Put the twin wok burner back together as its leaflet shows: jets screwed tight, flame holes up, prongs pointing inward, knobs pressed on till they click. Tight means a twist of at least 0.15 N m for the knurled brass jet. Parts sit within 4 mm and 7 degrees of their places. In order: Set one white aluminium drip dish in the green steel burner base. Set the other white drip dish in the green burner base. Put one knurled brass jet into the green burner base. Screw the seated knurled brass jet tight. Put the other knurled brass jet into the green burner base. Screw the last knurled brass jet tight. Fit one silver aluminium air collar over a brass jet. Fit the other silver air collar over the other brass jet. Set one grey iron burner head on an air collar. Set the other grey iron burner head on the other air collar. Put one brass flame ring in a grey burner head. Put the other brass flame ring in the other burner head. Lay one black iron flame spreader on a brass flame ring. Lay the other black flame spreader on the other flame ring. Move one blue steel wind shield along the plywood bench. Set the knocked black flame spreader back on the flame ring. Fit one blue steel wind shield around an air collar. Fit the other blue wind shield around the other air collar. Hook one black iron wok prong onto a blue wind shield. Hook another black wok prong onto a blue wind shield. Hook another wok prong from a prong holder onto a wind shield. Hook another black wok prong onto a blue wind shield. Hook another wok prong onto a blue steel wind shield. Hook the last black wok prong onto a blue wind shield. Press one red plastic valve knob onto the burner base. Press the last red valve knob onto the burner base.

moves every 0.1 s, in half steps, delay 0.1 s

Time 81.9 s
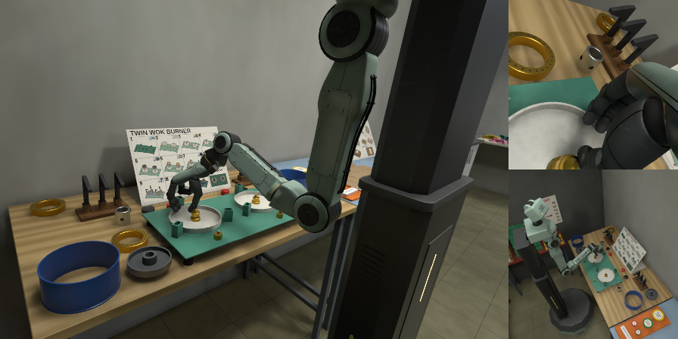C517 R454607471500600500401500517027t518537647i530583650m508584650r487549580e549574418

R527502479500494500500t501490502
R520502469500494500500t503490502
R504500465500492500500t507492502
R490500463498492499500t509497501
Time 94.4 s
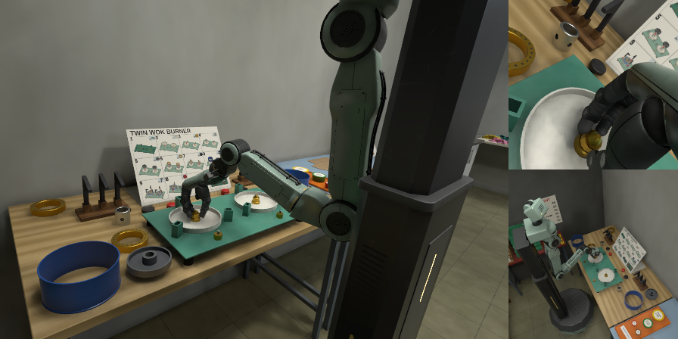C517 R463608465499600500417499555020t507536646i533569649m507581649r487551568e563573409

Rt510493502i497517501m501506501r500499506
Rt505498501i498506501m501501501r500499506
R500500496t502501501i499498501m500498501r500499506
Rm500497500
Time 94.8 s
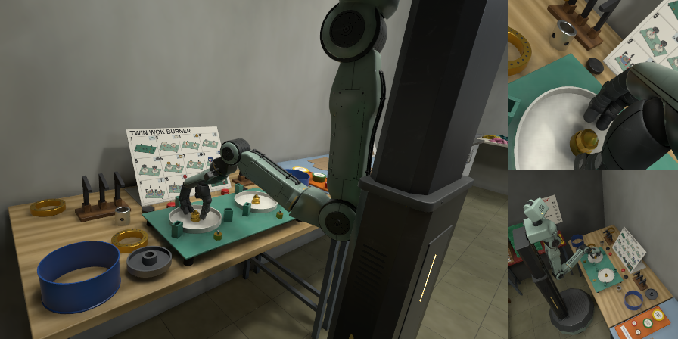C517 R463608466499600500417499556041t518527649i531587650m508588650r487549576e562573410

Rt501501500m500497500
Rm500497500r500500501
hold
R500500500
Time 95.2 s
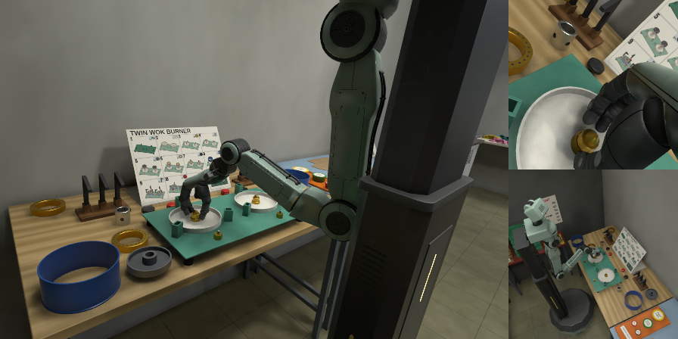C517 R463608465499600500417500555037t519528649i531584650m508585650r487548579e563573410

hold
hold
R497476501500502500500t500496500i500504500m500503500
R493450501500506500500t500493500i500507500m500507500
R476438500498516499500t500490500i500510500m500510500
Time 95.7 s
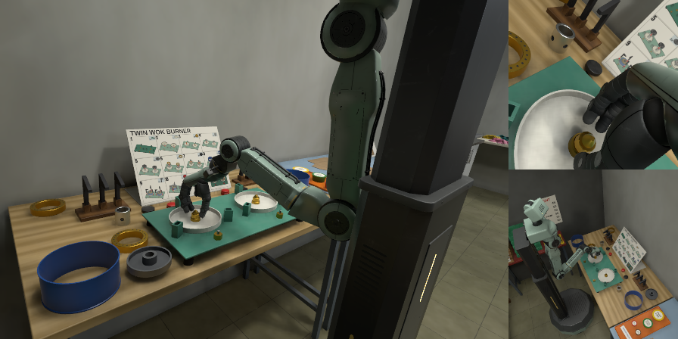C517 R463604465499600500417499556040t519527649i531585650m508586650r487548580e562573410

R458442501499526497500
R445460502501532498500
R443480501500534500500
R443492501500534500500i500501500
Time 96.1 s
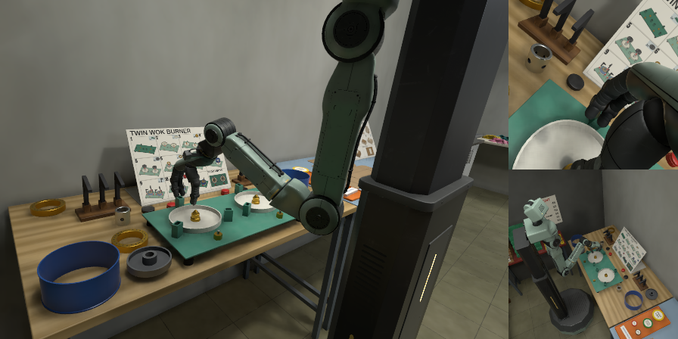C517 R453594466500600500431500572057t519518649i531594650m508594650r487548580e551574417

R445498500500534500500
R445504500500534500500
R443508501500534500500
R443510501500534500500
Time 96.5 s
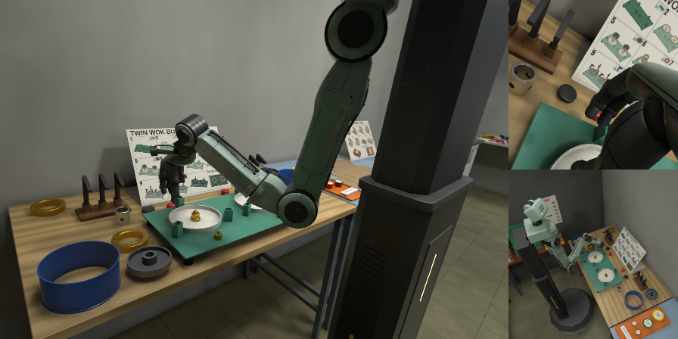C517 R441594466500600500453500588058t519518649i531595650m508595650r487548580e537573421

R445510500500534500500
R445510500500534500500
R445510502500534500500
R443510501500534500500
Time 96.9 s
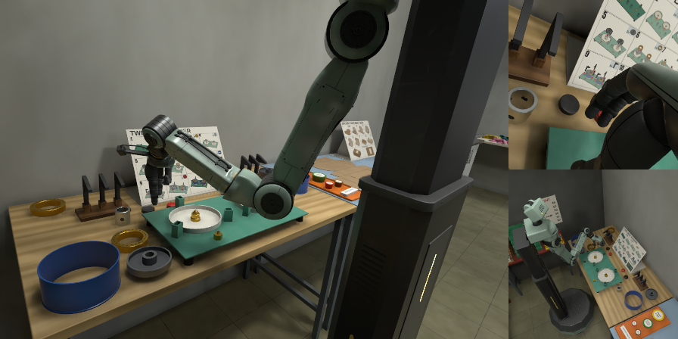C517 R429596466500600499478501598058t519518649i531595650m508595650r487548580e521570423

R443510501500534500500
R445510500500534500500
R445508500500534500500
R445508500500534500500
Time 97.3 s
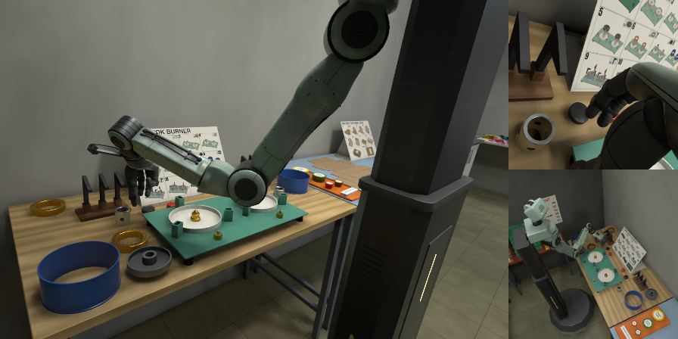C517 R416599467500600499505501600058t519518649i531595650m508595650r487548580e504563424

R445510500500532500500
R454510502500528500500
R464506502499522502500
R480502500499512502500
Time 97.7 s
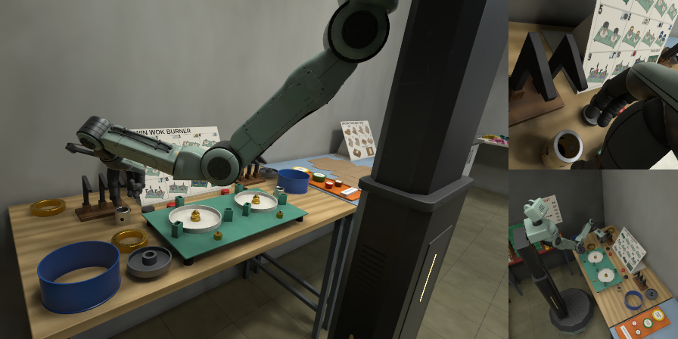C517 R405601467501600499529500596058t519518649i531595650m508595650r487548580e487552425

hold
hold
hold
R500514500
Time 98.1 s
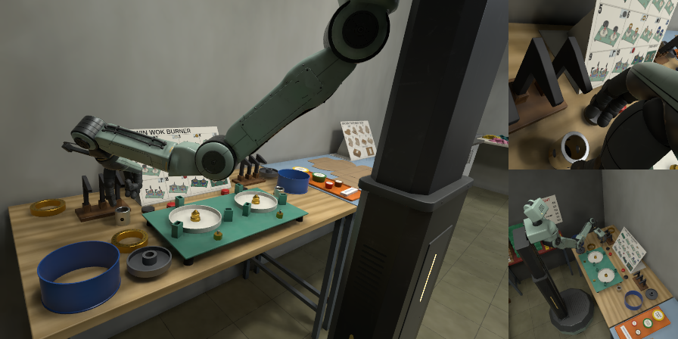C517 R403601467500600499532501595058t519518649i531595650m508595650r487548580e483548426

R502530501502500501500
R502542501
R500548500
R500542500
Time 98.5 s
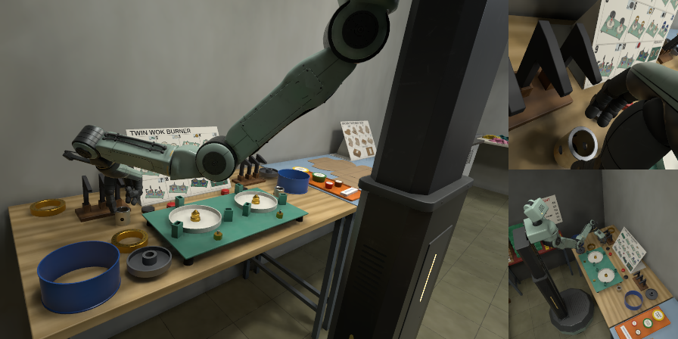C517 R404608467500600500532500595058t519518649i531595650m508595650r487548580e484549425

R502532501
R503516499
hold
R500500500
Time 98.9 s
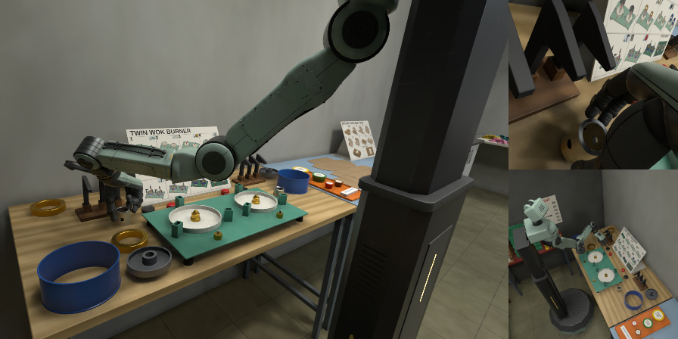C517 R404614467500600500532500595058t519518649i531595650m508595650r487548580e483549425

hold
R500500500501500498500t501502500i500498500m500498500
Rt501505500i500495500m500495500
Rm500495500
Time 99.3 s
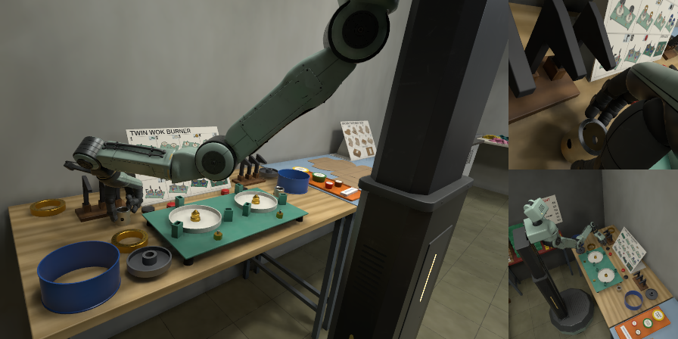C517 R404614467500600500532500595056t519519649i531594650m508594650r487548580e483549425

Rt500505500i500495500m500495500
Rt500504500i500495500m500495500
Rt500504500i500495500m500495500
Rt500504500i500495500m500495500
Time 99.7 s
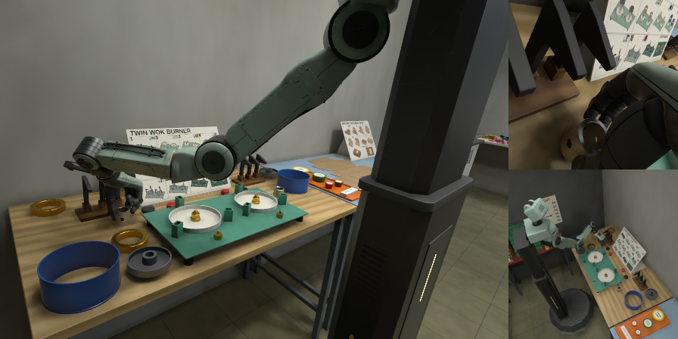C517 R404614467500600500532500595044t520524649i531587650m508587650r487548580e483548425

Rt500504500i500495500m500495500
Rt500501500i500499500m500499500
Rt500507498i499497499m500497498r500500499
Rt501515497i499495499m500494498r500500496
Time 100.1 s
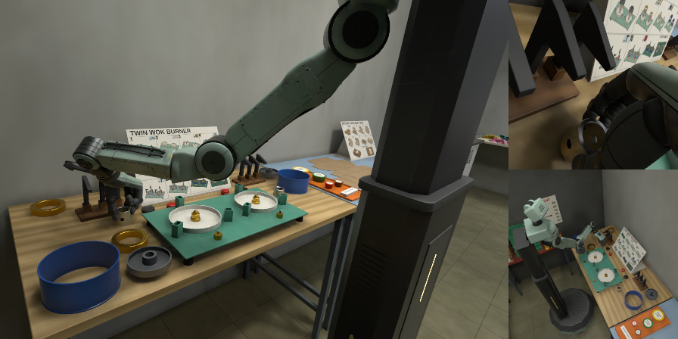C517 R404614467500600500532500595040t520525649i531584650m508584650r487548580e483548425

Rt501519496i499492498m500492497
Rr500500496
Ri499490498m500490497r500500497
R500494500r500500497
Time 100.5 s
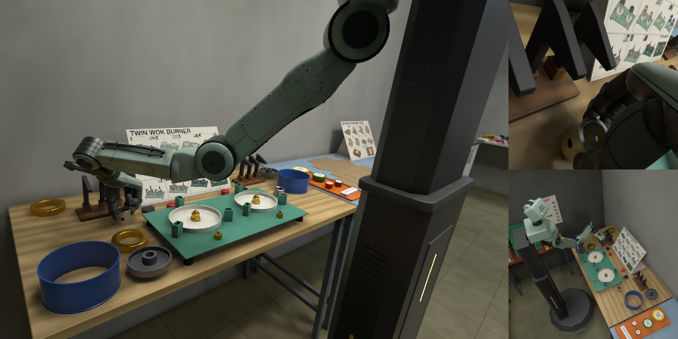C517 R404614467500600500532500595037t519527648i531584650m508584650r487548575e483548425

R504474500500498500500r500500497
R513454501500496500500t502518496r500501497
R530448500500492500500
R546452500500490500500r500501497
